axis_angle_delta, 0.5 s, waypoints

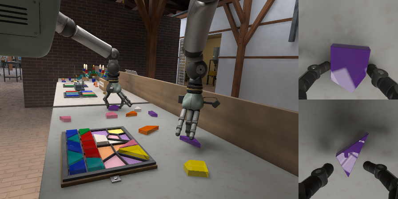R 596 -68 48, -3 -2 -100, -84 -55 4, 48, tips 0 -34 145, 23 95 135, 0 32 146, -23 102 129. L 524 514 21, 4 -3 -100, -82 57 -5, 57, tips 0 39 145, 23 -100 131, 0 -36 147, -23 -102 129. Base. Camera 69 -568 298, 54 82 -19, 84 -54 5

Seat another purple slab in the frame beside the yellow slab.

right position: 0.0 -0.1 0.0; rotation: 0.94 -0.23 0.26 0.2; gripper: 4.8; thumb: 0.0 0.0 0.0; index: 0.0 0.4 -0.4; middle: 0.0 -0.1 0.0; ring: 0.0 -0.1 0.1
left position: 0.0 0.1 0.4; rotation: 0.30 -0.39 -0.87 0.6; gripper: 3.8; thumb: 0.0 -1.4 -0.2; index: 0.0 1.0 0.8; middle: 0.0 1.8 -0.4; ring: 0.0 1.1 0.9
base: 0.0 0.0 0.0
